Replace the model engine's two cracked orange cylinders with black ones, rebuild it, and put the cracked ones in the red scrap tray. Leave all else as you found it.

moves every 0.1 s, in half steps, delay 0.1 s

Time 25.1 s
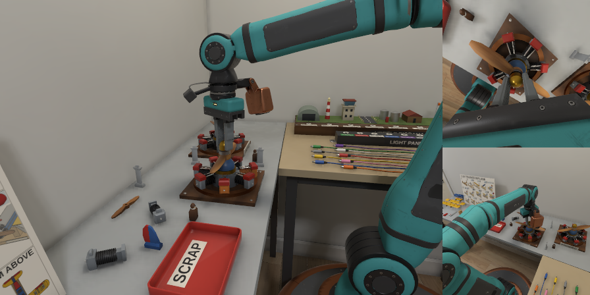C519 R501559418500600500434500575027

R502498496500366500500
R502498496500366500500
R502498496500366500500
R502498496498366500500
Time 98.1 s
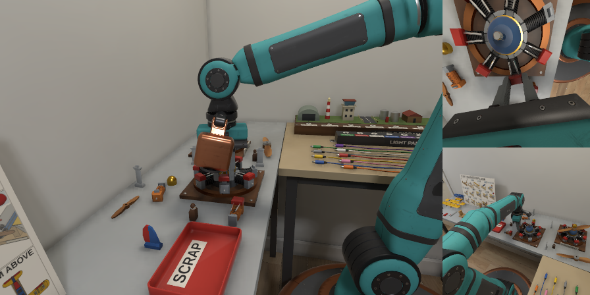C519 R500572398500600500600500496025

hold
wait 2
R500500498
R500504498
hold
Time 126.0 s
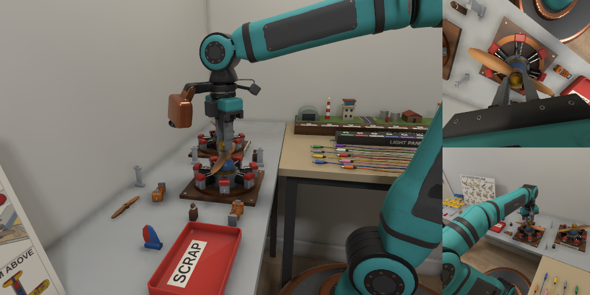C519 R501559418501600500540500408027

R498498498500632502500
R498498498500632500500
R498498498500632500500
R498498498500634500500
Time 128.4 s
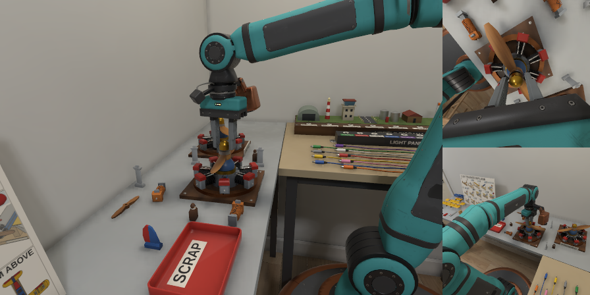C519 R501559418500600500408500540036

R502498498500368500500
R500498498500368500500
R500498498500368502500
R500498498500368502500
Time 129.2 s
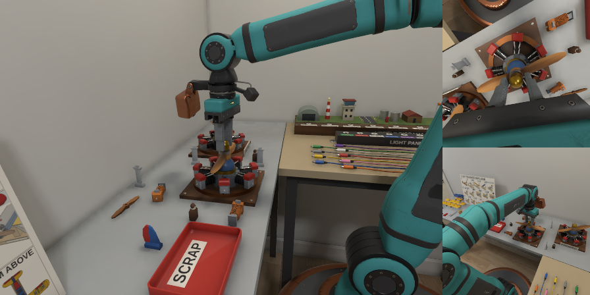C519 R501559418500600500474500403036

R500498498500368500500
R502498498500368500500
R502498498498368500500
R502498498498368500500
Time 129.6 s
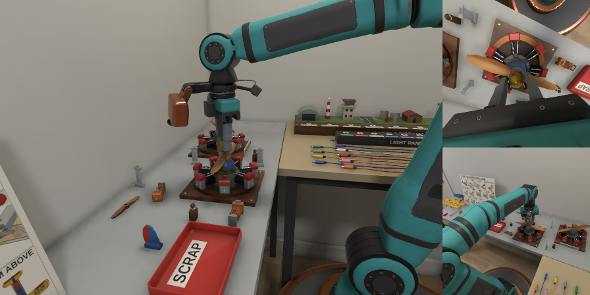C519 R501559418500600501544500410036

R500498500500368500500
R500498500500370500500
R502498498500370500500
R502498498500368500500
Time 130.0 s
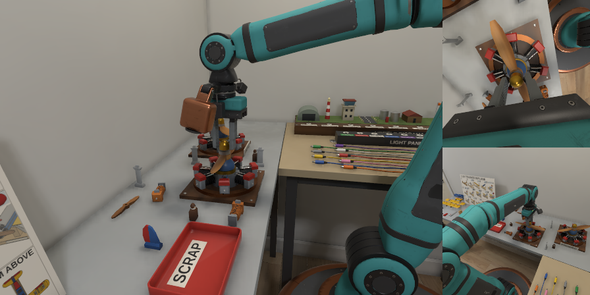C519 R501559418500600500595500470036

R502498498500368500500
R500498498500368500500
R500498498500368500500
R500498498500380500500
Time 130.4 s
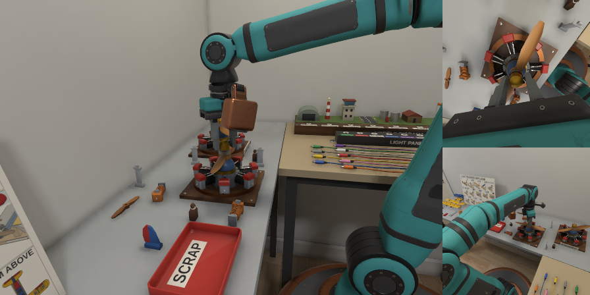C519 R501559418499600500587500548036

R502498498500418498500
R502498498500458498464
hold
hold
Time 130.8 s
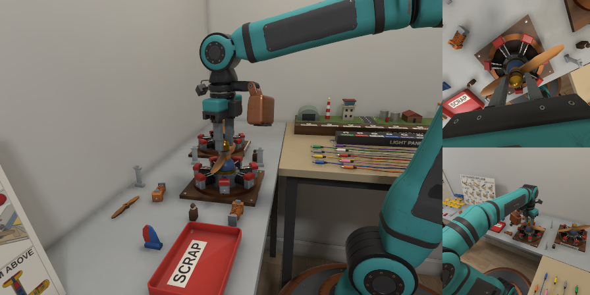C519 R501559418500600500555500583036

hold
hold
hold
hold
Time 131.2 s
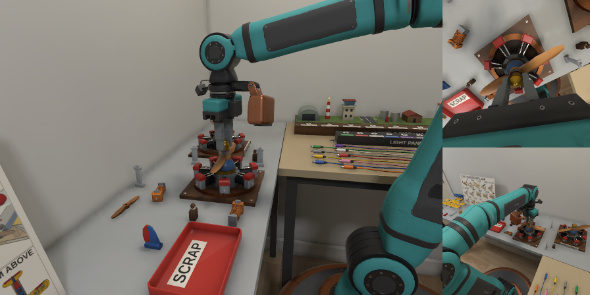C519 R501559418500600500555500583026

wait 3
R500498498500544500500
R500498498502590500500
R500498498502624500500
R500498500500630500500
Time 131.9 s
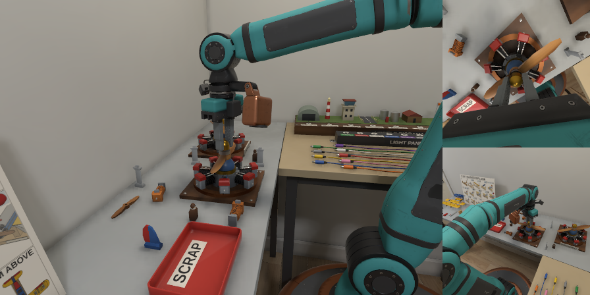C519 R501559418500600500573500569026

R500498500500632500500
R500498500500632500500
R502498500502632500500
R502498498502632500500
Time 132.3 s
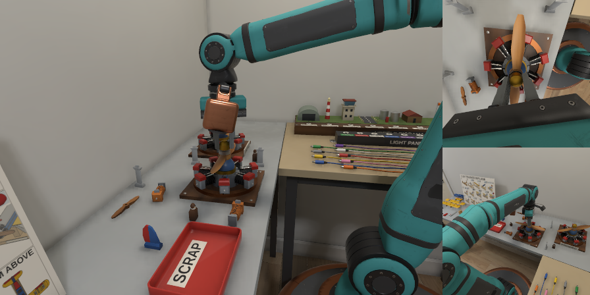C519 R501559418500600500600500495026

R502498498502632500500
R502498498500632500500
R502498498500632500500
R502498498500632500500
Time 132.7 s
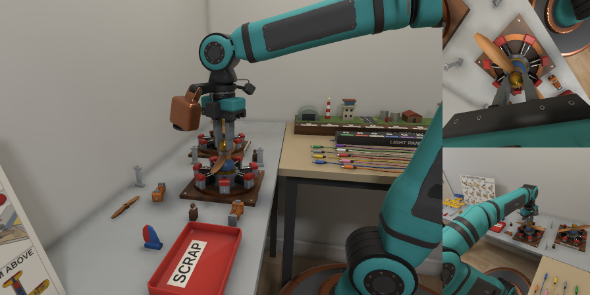C519 R501559418500600500557499418026

R502498498502632500500
R502498498502630500500
R502498498502630500500
R502498498500632500500
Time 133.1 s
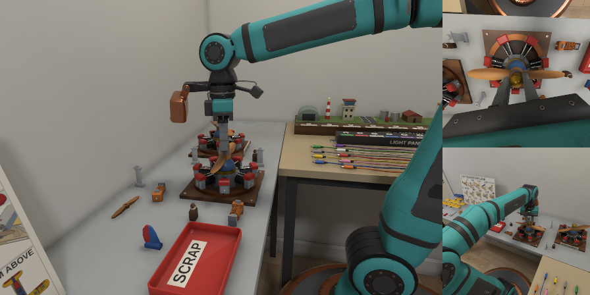C519 R501559418500600500490500401026

R502498498500632500500
R502498498500632500500
R502498498500632500500
R502498498500632498500
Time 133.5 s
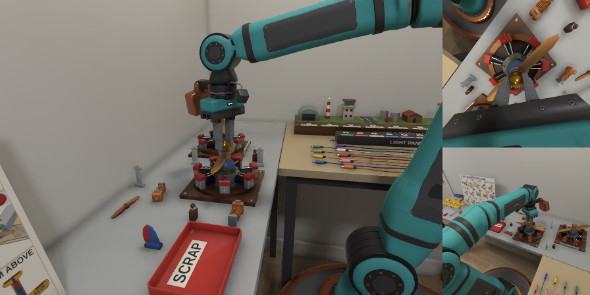C519 R501559418500600500415500447026

R502498498500632498500
R502498498500632498500
R502498498500632500500
R502498498500632500500
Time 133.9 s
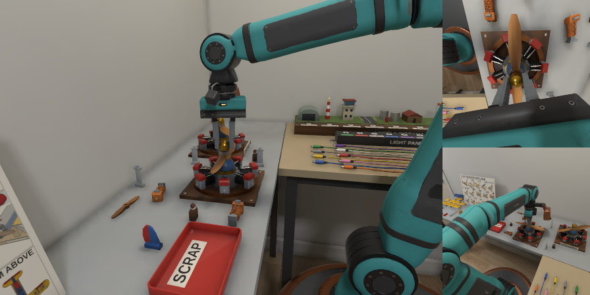C519 R501559418500600500401500516026

R500498498500632498500
R500498498500630498500
R500498498500606500500
R500498498500566500510
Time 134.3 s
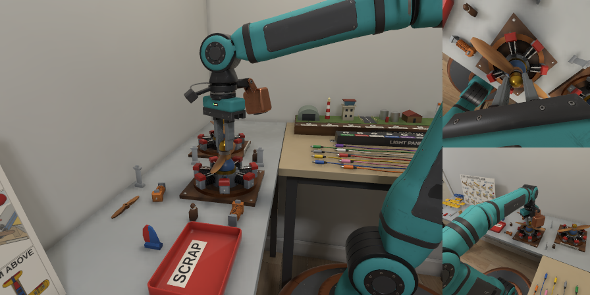C519 R501559418500600500451500587026

R500498498500528500500
hold
R502498498500474500500
R502498498500428500500
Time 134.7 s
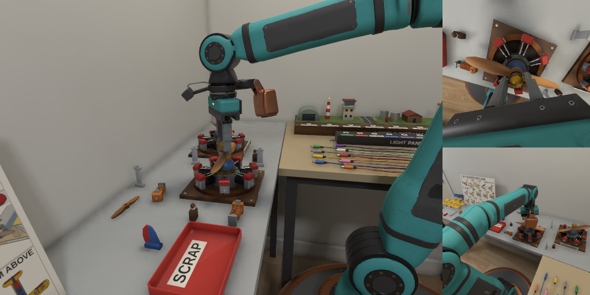C519 R501559418500600500470500595036

R502498498500390500500
R500498498500372500500
R500498498500368500500
R500498498500368500500
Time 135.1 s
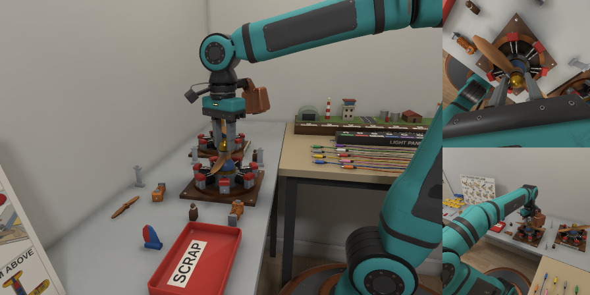C519 R501559418500600500425500566036

R502498500500368500500
R502498500500368500500
R502498498500368500500
R502498498500368502500
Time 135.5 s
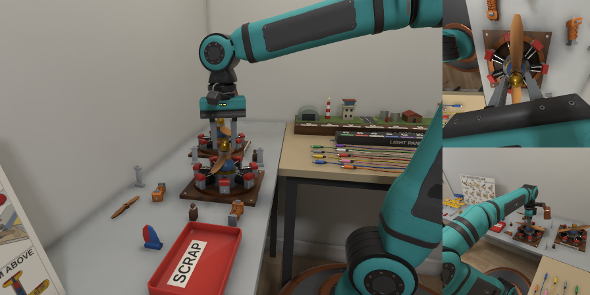C519 R501559418501600500402501480036

R502498498500368502500
R502498500500368502500
R500498498500368500500
R500498498500368500500
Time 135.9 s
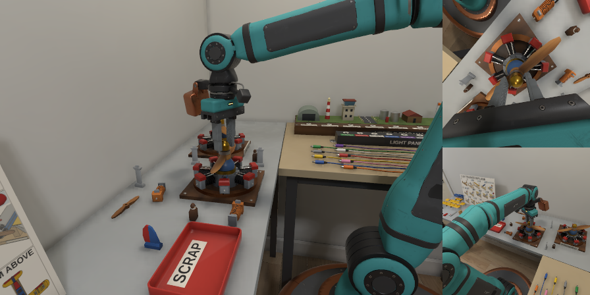C519 R501559418500600500439500421036

R500498498500370500500
R502498498500370500500
R502498498500368500500
R502498500500368500500
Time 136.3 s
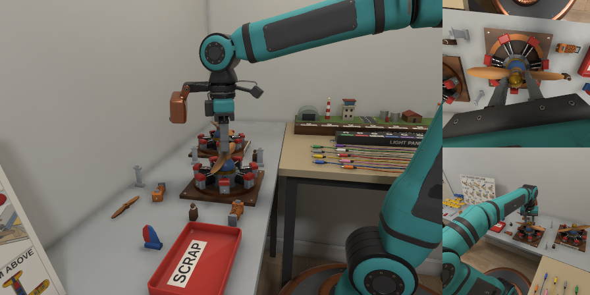C519 R501559418500600500515500401036

R500498500498368500500
R500498500498370500500
R500498498500368500500
R502498498500368500500
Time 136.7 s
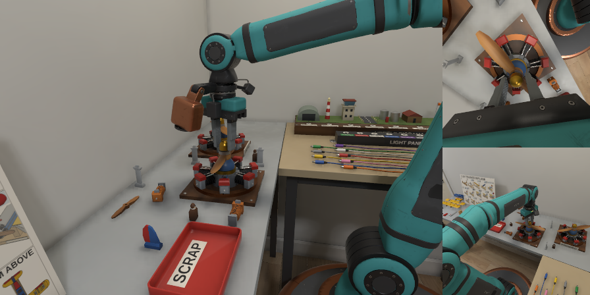C519 R501559418500600500582500443036

R502498498500368500500
R502498498500368500500
R500498498500368500500
R502498498500368500500
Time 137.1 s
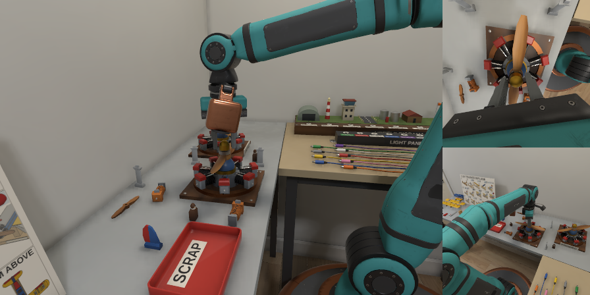C519 R501559418500600500598500520036

R500498498500382500500
R500500498502418500500
R500498498502458500464
hold
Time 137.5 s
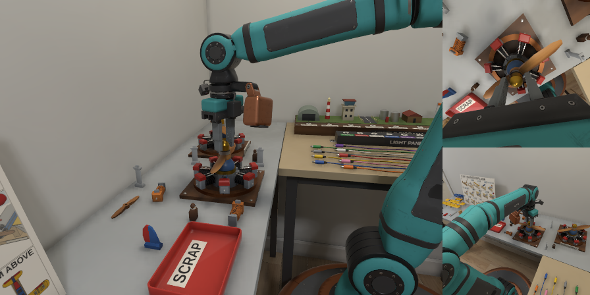C519 R501559418499600500558500582036

hold
R502498498500500500500
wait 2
R502498498500544498500
R502498498500590500500
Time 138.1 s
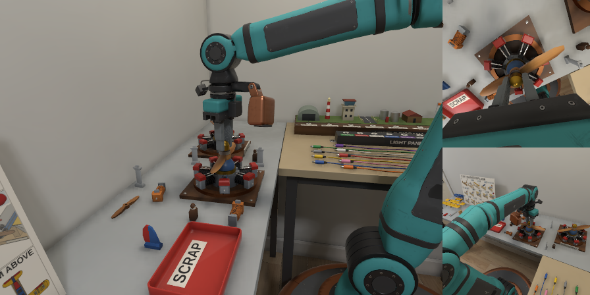C519 R501559418499600500555500583026

R502498498500626500500
R502498498500632500500
R502498498498632500500
R502498498500632500500
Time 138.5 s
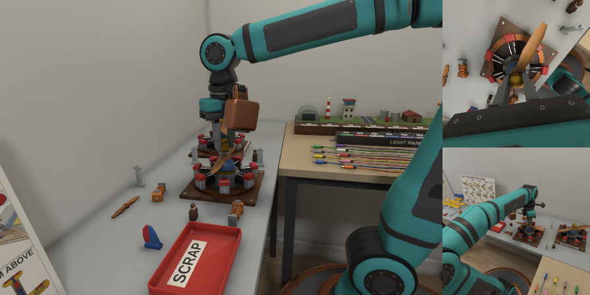C519 R501559418500600500597500525026

R502498498500632500500
R502498498500630500500
R500498498500630500500
R500498498500632500500
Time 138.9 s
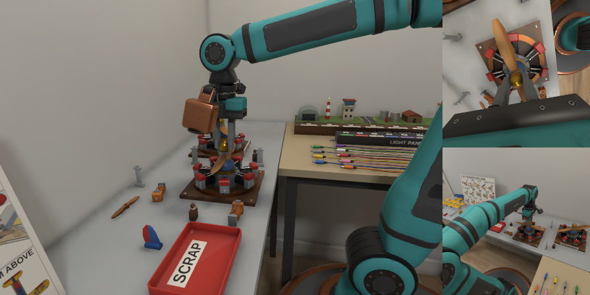C519 R501559418500600500585500447026

R500498498500632500500
R500498498500632500500
R500498498500632500500
R500498498500632500500
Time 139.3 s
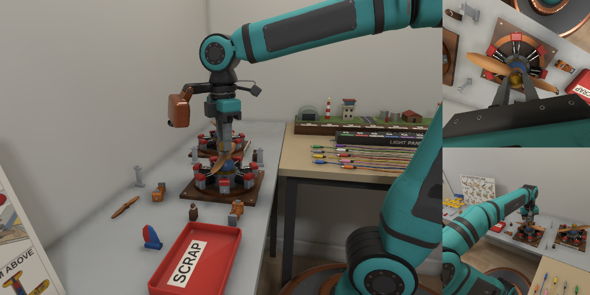C519 R501559418500600500530500405026

R500498498500632500500
R500498498500632500500
R500498498500632500500
R502498498500632500500
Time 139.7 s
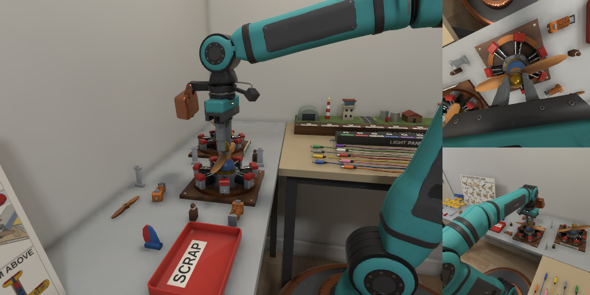C519 R501559418500600500451500413026

R502498498500632500500
R502498498500632500500
R502498498500632500500
R502498498500630500500
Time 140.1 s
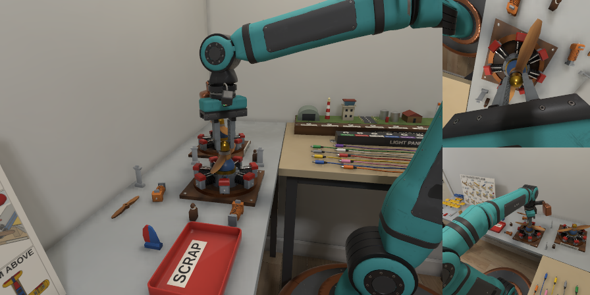C519 R501559418500600500401500485026

R502498498500630500500
R502498498500632500500
R502498498500632500500
R502498498500632500500
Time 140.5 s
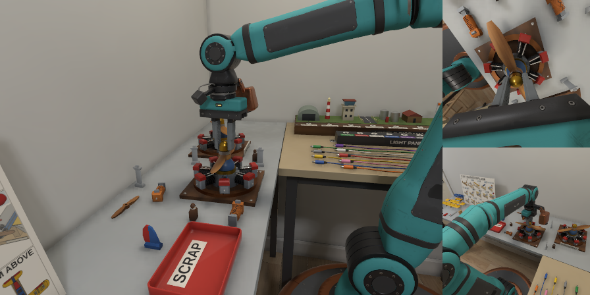C519 R501559418500600500415500553026

R502498498500606500500
R502498498500566500510
R502498498500528500500
hold
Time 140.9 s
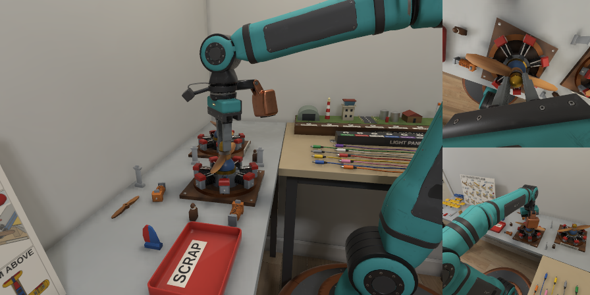C519 R501559418500600500467500594026

hold
hold
hold
hold
R500498500500472500500
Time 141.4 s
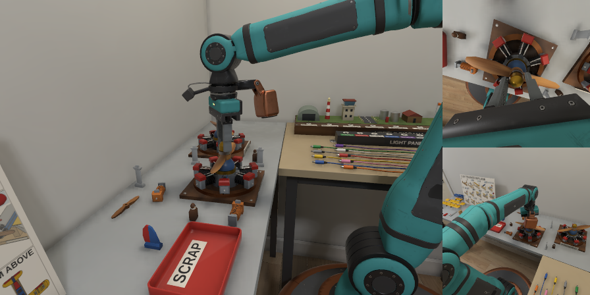C519 R501559418500600500470500595036

R500498498500428500500
R500498498500390500500
R502498498500372500500
R502498498500368500500
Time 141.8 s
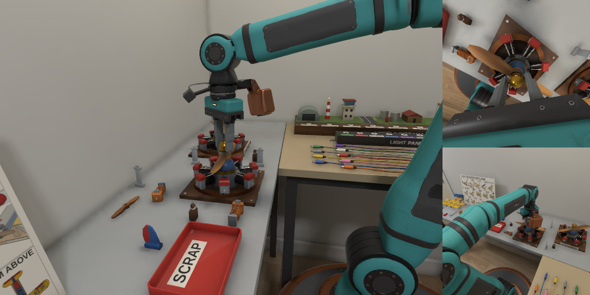C519 R501559418500600500439500579036

R502498498500368500500
R500498498502368500500
R500498500502368502500
R500498500500368502500
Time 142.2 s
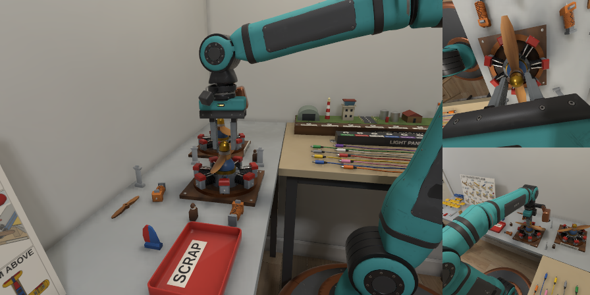C519 R501559418501600500401501511036

R502498500500368500500
R502498498500370500500
R502498498500370500500
R502498498500368502500
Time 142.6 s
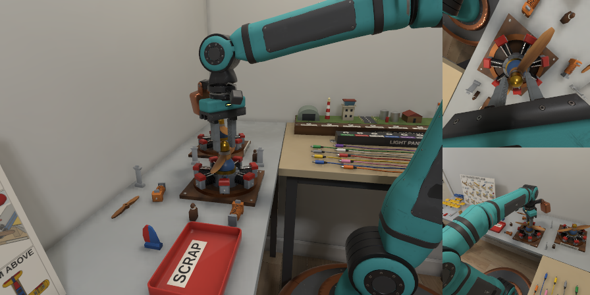C519 R501559418501600500424501435036

R502498498500368502500
R502498498500368500500
R500498498500368500500
R500498500500368500500
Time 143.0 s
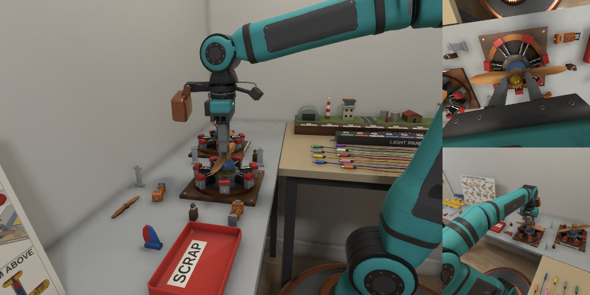C519 R501559418500600500495500400036

R500498500498368500500
R502498498500370500500
R502498498500370500500
R502498498500368500500
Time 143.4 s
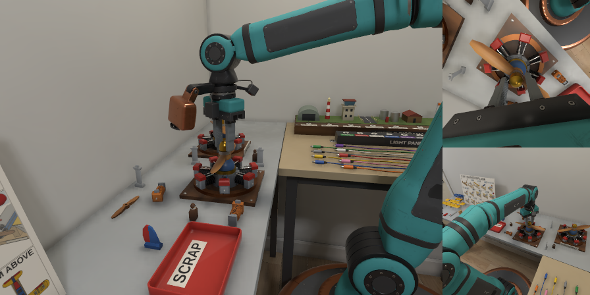C519 R501559418500600500569500427036

R502498498500368500500
R500498498500368500500
R500498498500368500500
R500498498500368498500
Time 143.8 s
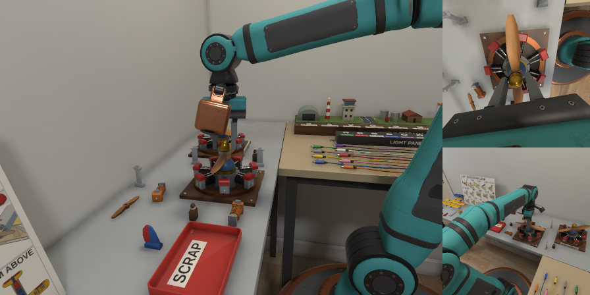C519 R501559418499600500600501500036

R500498500500368498500
R502498498500382500500
R502498498500418500500
R502498498500458500464
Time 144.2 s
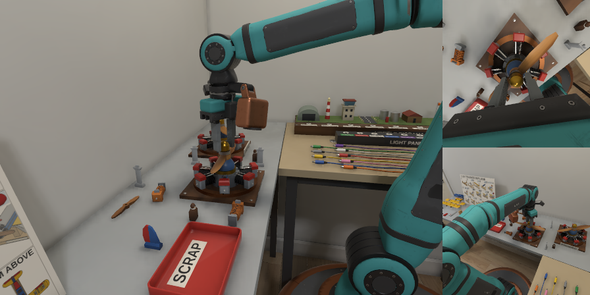C519 R501559418500600500564501577036

hold
hold
R500498500502500500500
hold
hold
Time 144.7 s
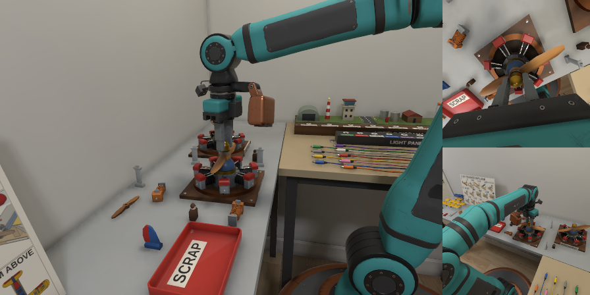C519 R501559418500600500555500584027

R500498500500546500500
R500498500500590500500
R500498500500626500500
R500498500500632500500
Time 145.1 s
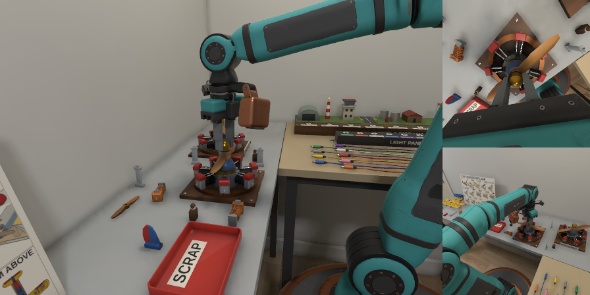C519 R501559418500600500578500562027

R500498500500634500500
R500498500500634500500
R502498500502634500500
R502498500502634500500
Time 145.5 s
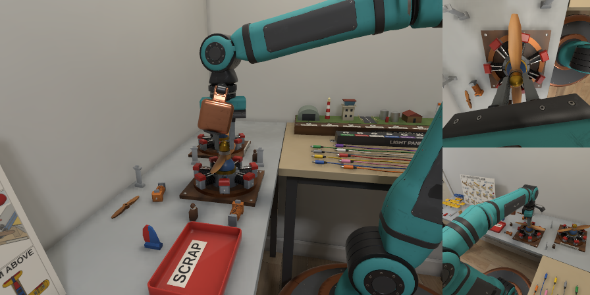C519 R501559418500600499599500486027

R502498500500634500500
R502498500500634500500
R502498500500634498500
R502498498500634498500
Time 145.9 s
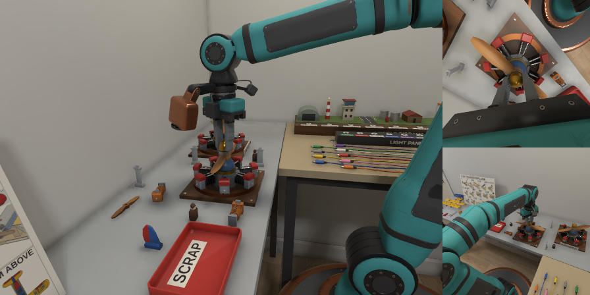C519 R501559418500600500558500418027

R502498498500634498500
R502498498500634500500
R502498498500632500500
R502498498500632500500
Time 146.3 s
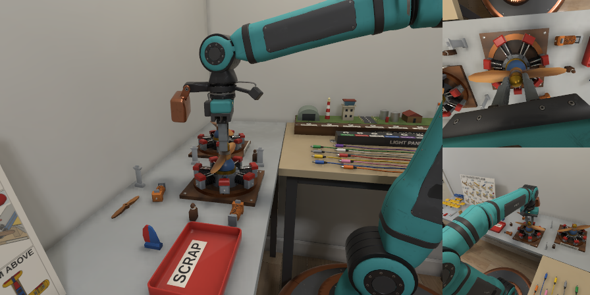C519 R501559418500600500480500402027

R502498498500632500500
R502498498500632500500
R502498498500632500500
R502498498500632500500
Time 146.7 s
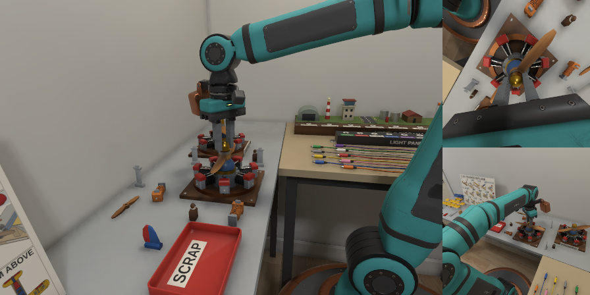C519 R501559418500600500415500447027

R502498498500630500500
R502498498500630500500
R502498498500632500500
R500498498500632500500
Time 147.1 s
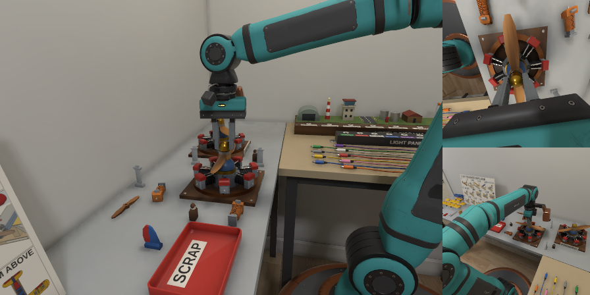C519 R501559418500600500403500525027

R500498498500632500500
R500498498500630500500
R500498498500606500500
R500498498500566500510
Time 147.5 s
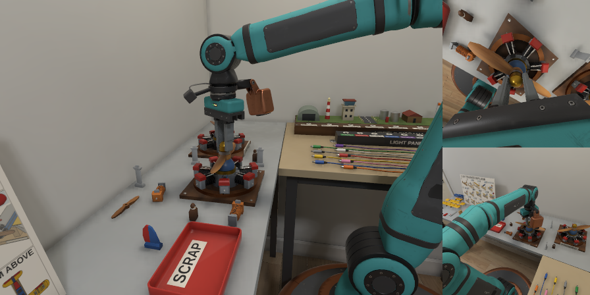C519 R501559418500600500451500587027

R500498498500530500509
hold
hold
R502498498500498500500
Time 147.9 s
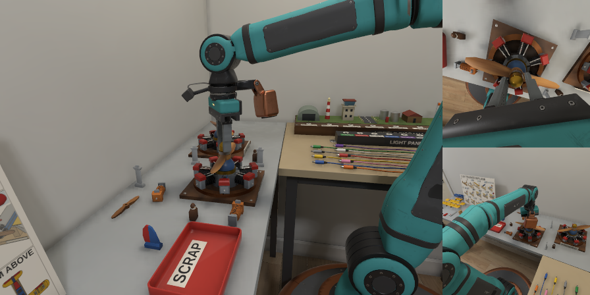C519 R501559418500600500470500596036

R502498498500470500500
R502498498500428500500
R500500498500390500500
R500500498500374500500
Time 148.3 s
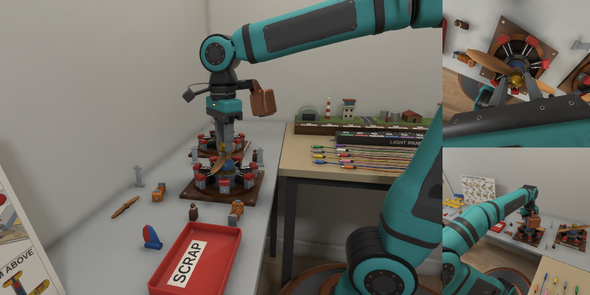C519 R501559418500600500447500585036

R500498498500370500500
R502498498500370500500
R502498498500368500500
R502498500500368500500
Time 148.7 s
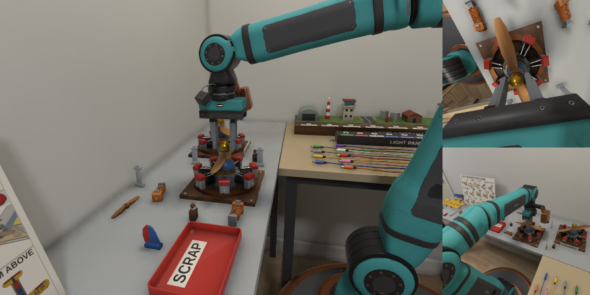C519 R501559418501600500401501512036

R500498500500368502500
R500498500500370502500
R502498498500370502500
R502498498500370500500
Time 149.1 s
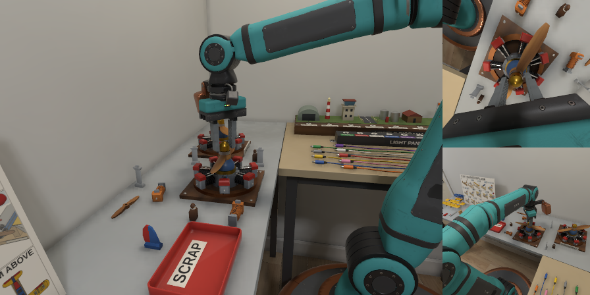C519 R501559418500600500417500444036

R502498498500370500500
R500498498500370500500
R502498498500368502500
R502498498500368500500
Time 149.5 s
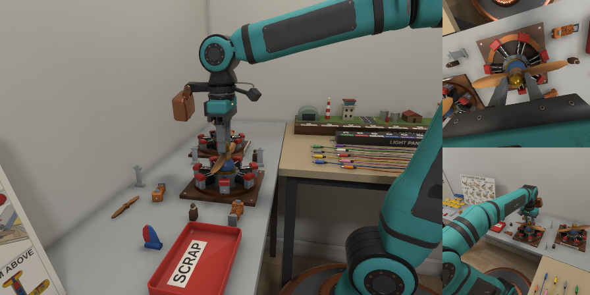C519 R501559418500600500482500402036

R502498500500370500500
R500498500500370500500
R500498500498370500500
R502498498498368500500
